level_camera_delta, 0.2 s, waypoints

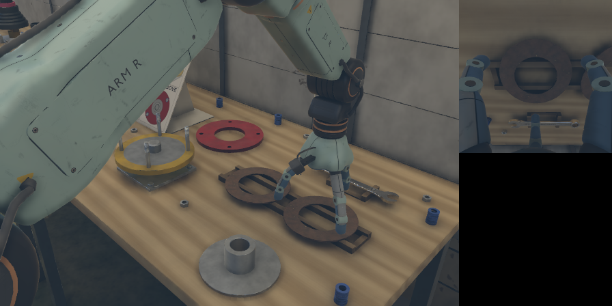R 176 486 691, 0 100 0, -24 0 97, 142, tips 0 -83 145, 72 41 145, -72 41 145. Base. Camera 544, 0 48 88, 100 0 0

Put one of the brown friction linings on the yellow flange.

R501525501500500500500t500496499i504502499m496502499
